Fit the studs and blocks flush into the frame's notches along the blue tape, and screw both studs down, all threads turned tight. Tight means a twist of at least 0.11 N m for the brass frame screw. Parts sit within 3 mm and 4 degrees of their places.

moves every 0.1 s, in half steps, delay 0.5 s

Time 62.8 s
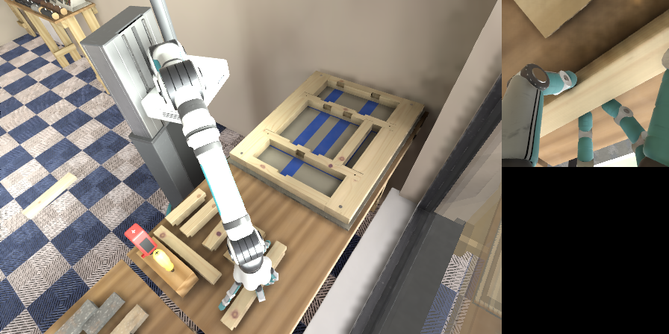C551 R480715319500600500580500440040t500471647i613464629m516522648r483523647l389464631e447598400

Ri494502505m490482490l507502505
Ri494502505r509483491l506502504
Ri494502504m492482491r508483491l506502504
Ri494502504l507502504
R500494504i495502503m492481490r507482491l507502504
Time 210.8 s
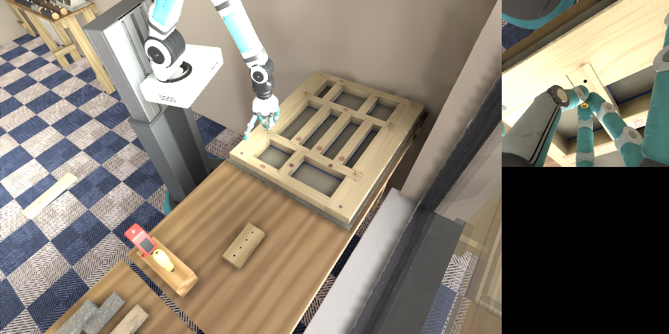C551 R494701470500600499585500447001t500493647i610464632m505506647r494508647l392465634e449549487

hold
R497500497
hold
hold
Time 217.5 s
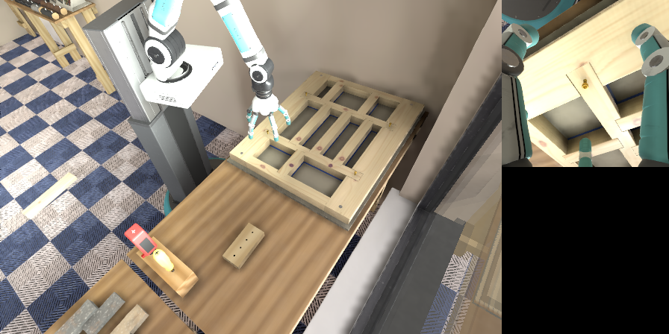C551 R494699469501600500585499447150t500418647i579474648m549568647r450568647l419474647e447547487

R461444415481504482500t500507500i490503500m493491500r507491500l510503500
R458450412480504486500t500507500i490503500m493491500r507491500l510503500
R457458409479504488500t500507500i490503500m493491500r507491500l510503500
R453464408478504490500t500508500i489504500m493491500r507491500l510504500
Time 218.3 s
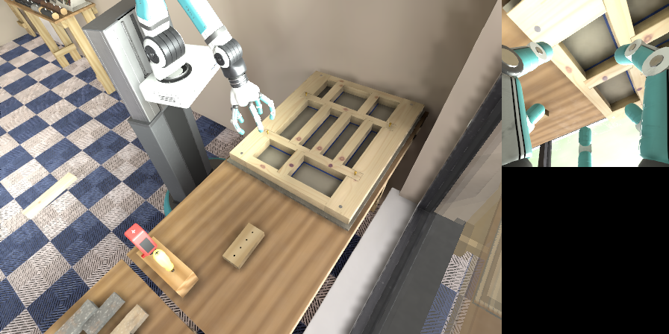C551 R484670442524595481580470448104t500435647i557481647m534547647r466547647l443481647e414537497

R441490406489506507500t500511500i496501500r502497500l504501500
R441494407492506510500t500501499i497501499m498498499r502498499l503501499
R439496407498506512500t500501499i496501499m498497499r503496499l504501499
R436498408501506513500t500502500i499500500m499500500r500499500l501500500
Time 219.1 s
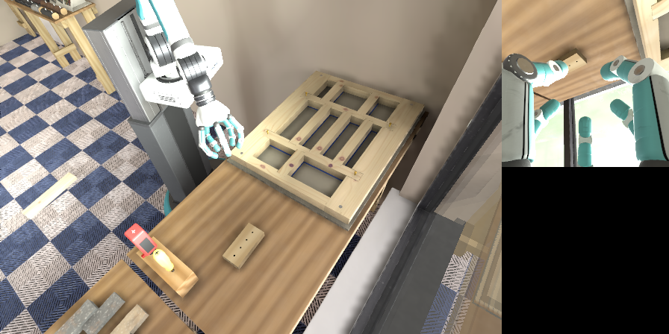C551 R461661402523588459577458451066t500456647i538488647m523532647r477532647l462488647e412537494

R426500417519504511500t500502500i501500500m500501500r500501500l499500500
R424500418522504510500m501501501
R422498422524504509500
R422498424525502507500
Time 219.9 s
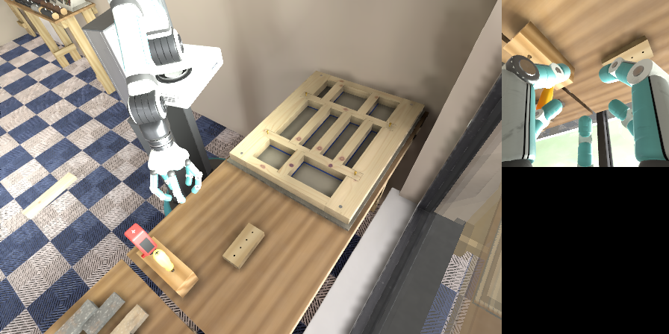C551 R430661365505597476579482442061t500460646i536488647m522531646r478531646l464488646e413545465

R455498466
R470498478500500500500
R485496490
hold
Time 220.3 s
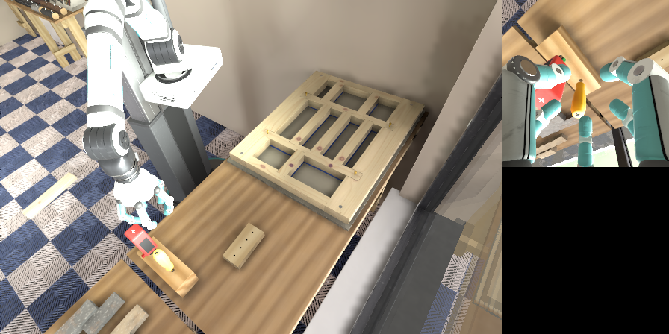C551 R413661349501600495579496438062t500461646i537488647m523531647r477531646l463488647e409557446

hold
hold
hold
hold
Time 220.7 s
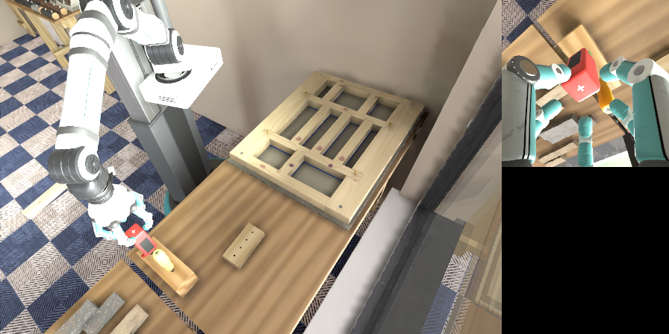C551 R402661341501600500578500438062t500461646i537488647m523531647r477531646l463488647e405565437

R500498504
R502498505
hold
hold
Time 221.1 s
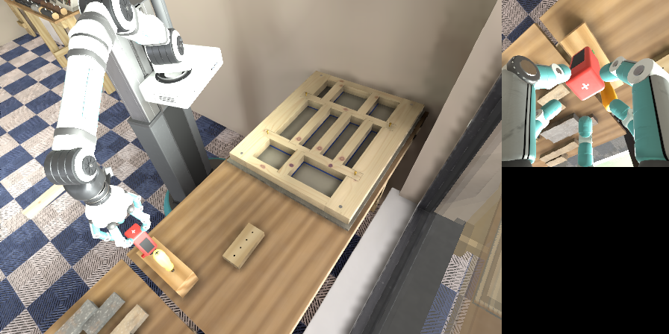C551 R402661340500600500578499438062t500461646i537488647m523531647r477531646l463488647e405565437

hold
R499506504
R499518504500502500500
R499538502
R501552503500502500500
R501562503
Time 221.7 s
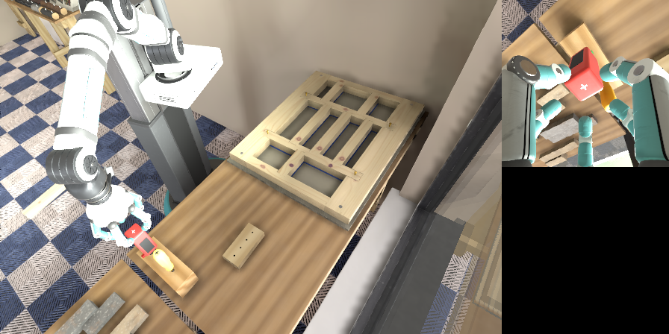C551 R402661340500600500578499438062t500461646i537488647m523531647r477531646l463488647e405565437

R501564503
R499564504
R499558502
R499542502
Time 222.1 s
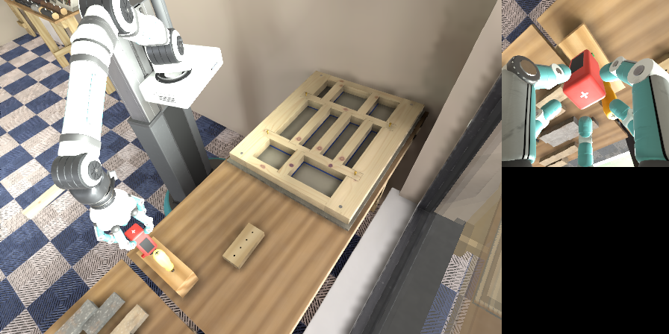C551 R402667341500600500578500437062t500461646i537488647m523531647r477531646l463488647e405566436

R501526503
R500512504
hold
hold
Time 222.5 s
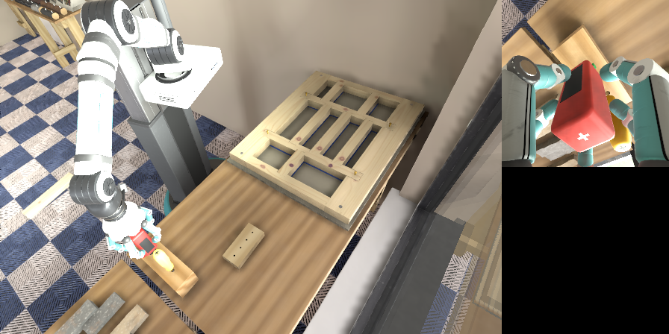C551 R402681341500600500577500437062t500461646i537488647m523531647r477531646l463488647e405571432

Rt500501500i498501500m498498500r501499500l502500500
Rt500504500i495502500m497495500r503496500l505501500
Rm497495500
Rt500504501i495501500m497495500r503496500l505502500
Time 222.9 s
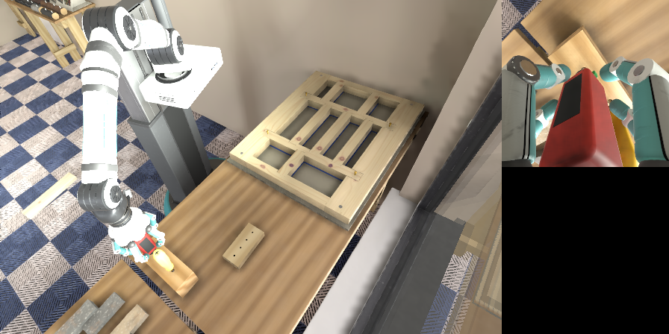C551 R402686341500600500577500437062t500461646i537488647m523531647r477531646l463488647e405574430

Rt500504501i495501500m496495500r503496500l505502500
Rt500504500i495501500m496495500r503496500l505502500
Rt500506500i495502500m496495500r503496500l505502500
Rt500506500i495502500m499500499r503496500l501500500
R499498502t500501500i495502500r500500499
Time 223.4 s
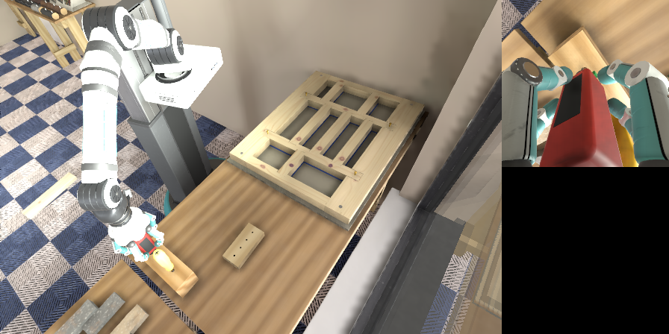C551 R402686341500600500577499437053t500464646i533490647m520527647r480528646l467489647e405574430

Rt500502499i499500499m497497498r501498499l502501499
Rt500511495i488504494m490486493r508488494l514505494
Rt500520491i477507487m483476486r515478487l526508487
Rt500525486i469510480m479471479r520472480l533510480
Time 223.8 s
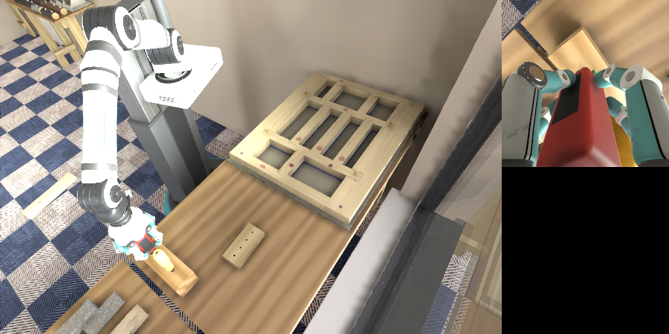C551 R402686341500600500577499437045t500469647i528491647m518524648r482525647l471491647e405574430

Rt500525487i470509481m481472481r518474482
R499496502500500500500l531510481
Rm483472481r516474482
Rl531509481
hold
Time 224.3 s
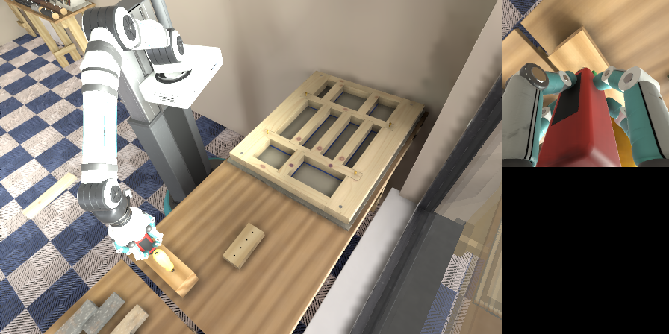C551 R402686341500600500577500437041t500471647i525492646m516523646r484523646l472491646e405574430

hold
hold
R499494502
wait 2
Rm484472482r515474483
hold
R499488502
R499478502
R499460504
R499438504i470508482m485471482r514473483l532508481
R502422505
R507412511
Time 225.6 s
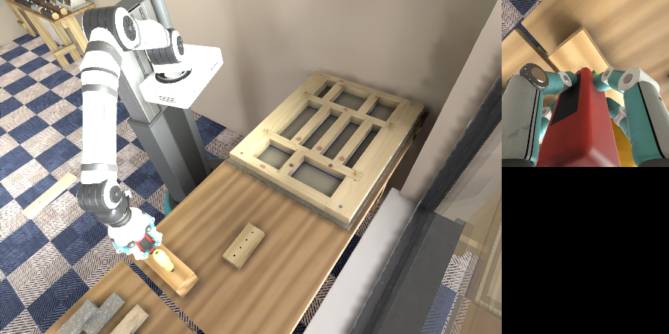C551 R402686341500600500577500437039t500471647i525493646m515522646r485523646l473492646e405574430

R522426534
R543452563
R560474584500498500500
R566484593500496500500
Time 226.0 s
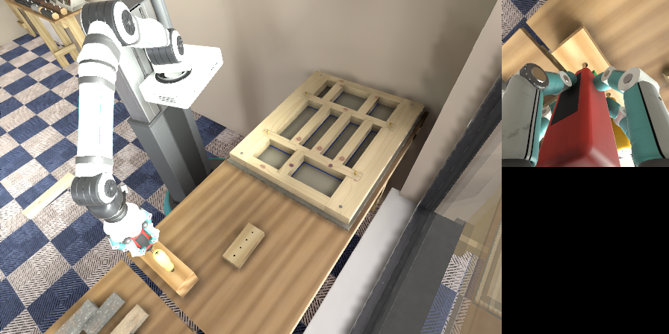C551 R402681341500600500577500437039t500471647i525492646m515522646r485523646l473492646e405571433

R565488595502496501500
R564490592502496501500
R564492592500496500500t500525486i470508480m486472482r513473483
R566492593501496498500
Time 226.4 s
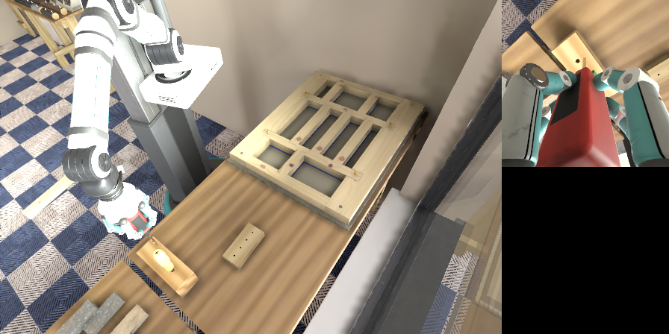C551 R407665347500600500577499437039t500471647i525492646m515522646r485522646l473491646e407561441

R566492593503496499500
R564492592502496501500
R564494592500496500500
R564496592501496498500
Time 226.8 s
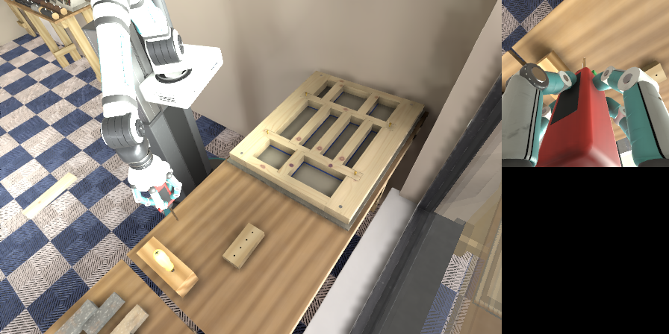C551 R421662367500600500579500439039t500471647i525492646m515522646r485522646l473491646e412550456

R564496592503496499500m487472483r512474484
R564496592503496499500
R565496590500496500500
R565496590500496500500
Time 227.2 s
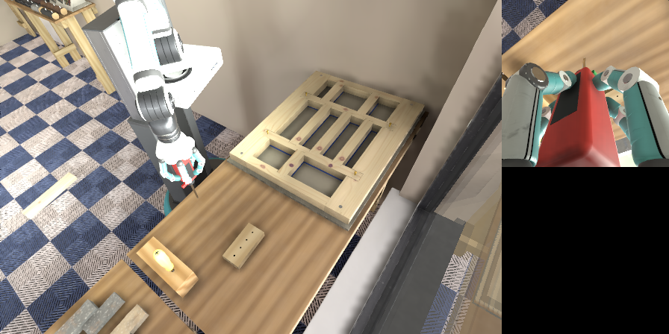C551 R434662384500600500581500441039t500470647i525492646m516522646r485522646l473491646e415543470

R564498592501496498500
R565500590501496498500
R565500590503496499500
R565500590503496499500
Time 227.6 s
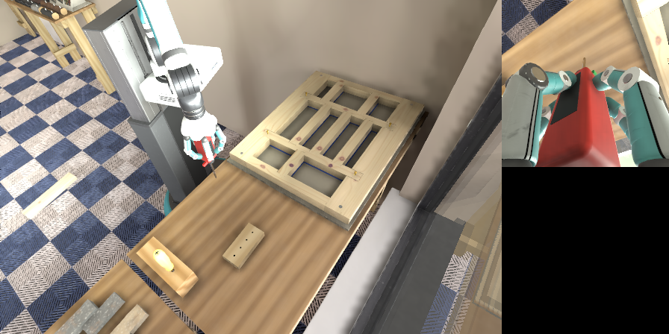C551 R450661406500600500583500444039t500470647i525492646m516522646r485522646l473491646e416539482

R565500590503496499500
R565500590501496498500
R565502590500496500500
R565504588502496501500t500526486i469508480m488472483r511474484l532509480
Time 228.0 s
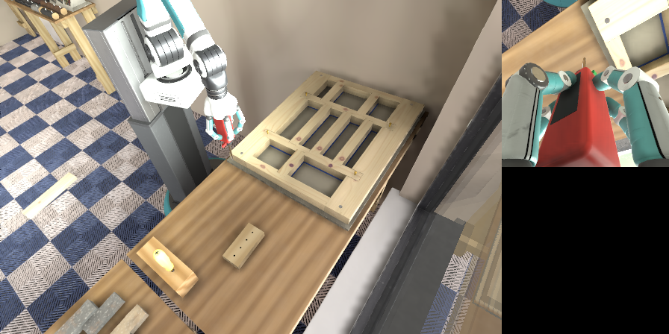C551 R464662426500600499584500446039t500470647i525492646m516522646r485522646l473491646e416537491

R561508582503496499500
R556510574
R541512556
R524516532
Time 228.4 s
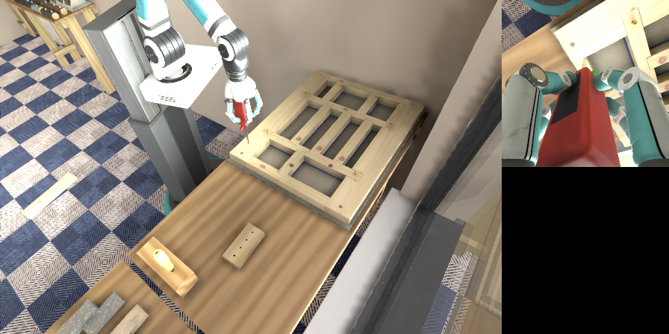C551 R478662446500600499586500449039t500470647i525492646m516522646r485522646l473491646e415537496

R510512512
hold
R499498497m489472484r510474485l533508480
hold
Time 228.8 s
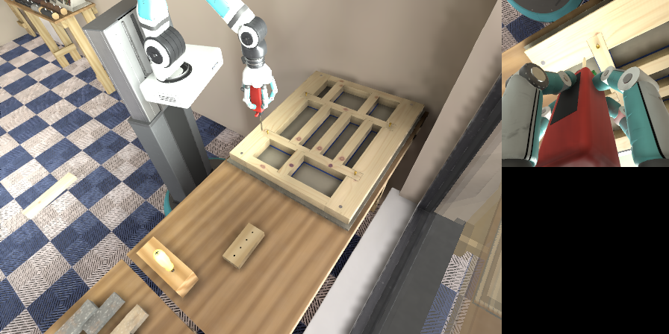C551 R491665464500600499587500451039t500470647i525492646m516522646r485522646l473491646e420537497

hold
hold
hold
R497498497
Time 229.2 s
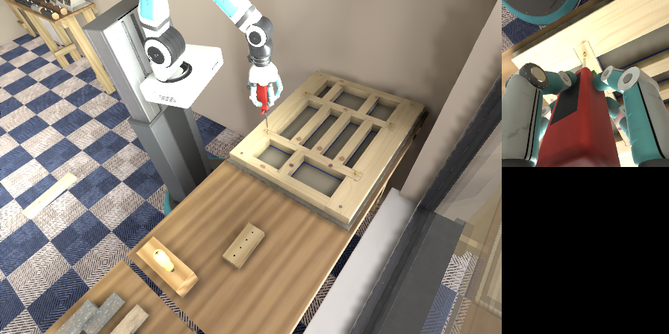C551 R495667468500600500587500451039t500470647i525492646m516522646r485522646l473491646e423538496

R495500496
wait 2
R498496499
hold
R499502502
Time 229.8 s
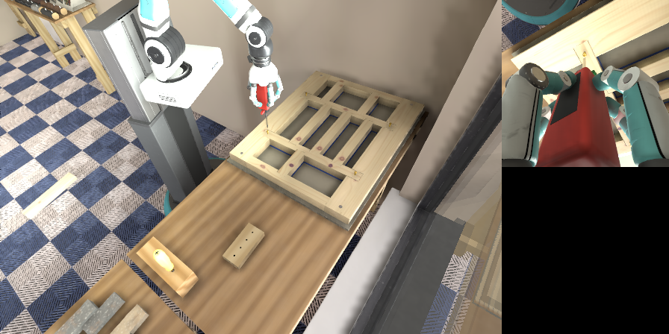C551 R495668468500600500587500451039t500470647i525492646m516522646r484522646l473491646e423538496

R500508506497498501500m490472485r509474486l533508479
R500510504
R499506502
R498506499
R496506499
R496508499
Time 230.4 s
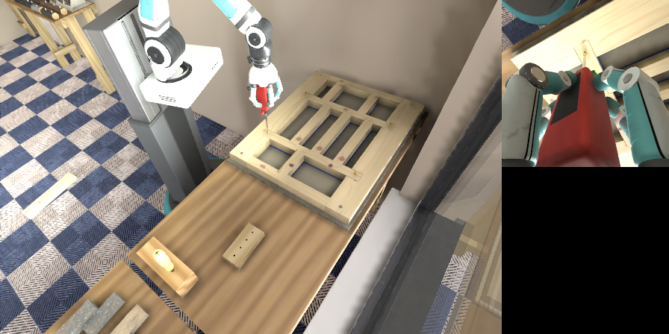C551 R495668468500600500587500451039t500470647i525492646m516522646r484522646l473491646e424538496

R498508499
R498506499
R496510499
hold
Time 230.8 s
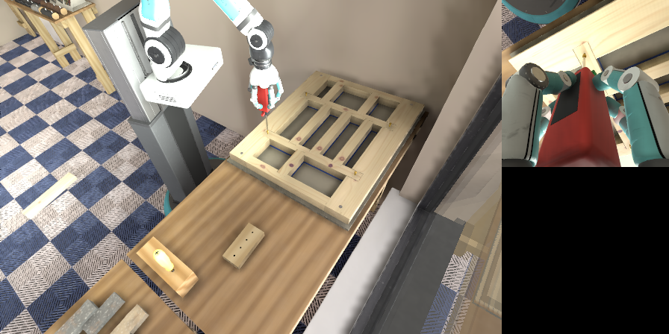C551 R495670469499600499587500451039t500470647i525492646m516522647r484522646l473491646e426539496

R496510499
R496512499
hold
hold
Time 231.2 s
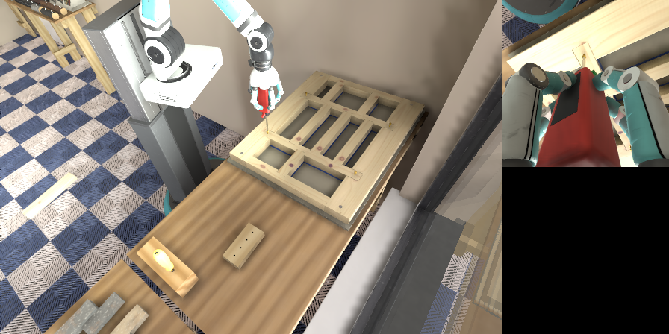C551 R495672469500600499587500451039t500470647i525492646m516522647r484522646l473491646e427539495

Rm491472485r508474486l532508480
R496510499
hold
hold
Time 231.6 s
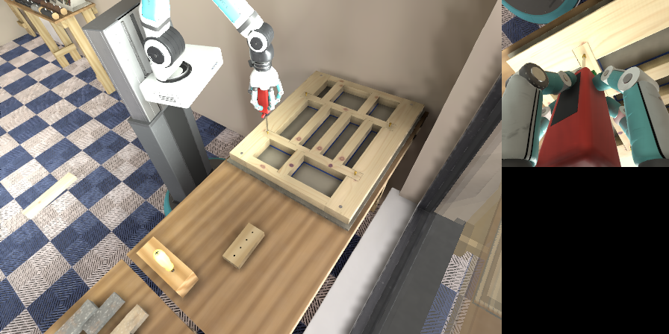C551 R495672469500600499587500451039t500471647i525492646m516522647r484522646l473491646e427539495

R496508499
R496508499
R496508499
hold
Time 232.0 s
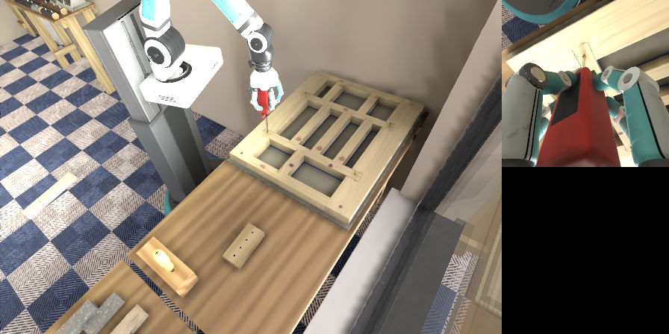C551 R495673469500600499587500452039t500471647i525492646m516522647r484522646l473491646e427539495

R496508499
hold
R496508500
hold
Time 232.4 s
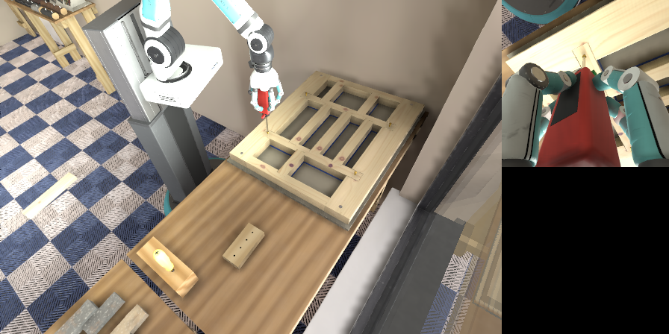C551 R495673469500600499587500452039t500470647i525492646m516522647r484522646l473491646e428539495

R496508499
Rt500527485i468507479m492473485r507474486l533507479
hold
hold
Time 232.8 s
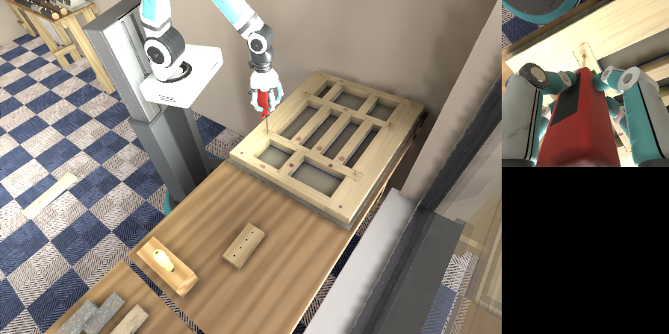C551 R495673469500600499587500452039t500470647i525492646m516522647r484522646l473491646e428539495

R496508499i469507480m492473486l532507480
hold
hold
hold
